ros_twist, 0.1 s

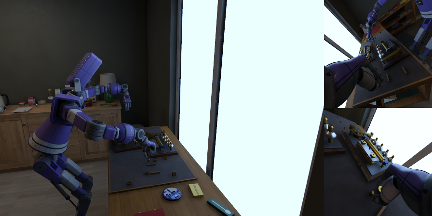R 554 -260 60, 0 -1 -100, 87 49 0, 15, tips 15 26 124, 15 68 125, 6 43 74, -10 40 66. L 473 432 205, 0 0 -100, -17 99 0, 0, tips 15 -41 124, 23 -50 125, 6 -50 125, -10 -41 61. Base. Camera 317 -1503 748, 25 93 -27, 97 -26 0

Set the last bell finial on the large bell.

right_twist: {linear: {x: 0.000, y: 0.002, z: -0.050}, angular: {x: 0.08, y: 0.02, z: 0.00}}
right_gripper: {position: 0.015}
right_thumb: {thumb_x: 0.000, thumb_y: 0.000, thumb_z: 0.000}
right_index: {index_x: 0.000, index_y: 0.000, index_z: 0.000}
right_middle: {middle_x: 0.000, middle_y: 0.000, middle_z: 0.000}
right_ring: {ring_x: 0.000, ring_y: 0.000, ring_z: 0.000}
left_twist: {linear: {x: 0.000, y: 0.000, z: 0.000}, angular: {x: 0.00, y: 0.00, z: 0.00}}
left_gripper: {position: 0.000}
left_thumb: {thumb_x: 0.000, thumb_y: 0.000, thumb_z: 0.000}
left_index: {index_x: 0.000, index_y: 0.000, index_z: 0.000}
left_middle: {middle_x: 0.000, middle_y: 0.000, middle_z: 0.000}
left_ring: {ring_x: 0.000, ring_y: 0.000, ring_z: 0.000}
cmd_vel: {linear: {x: 0.000, y: 0.000}, angular: {z: 0.00}}
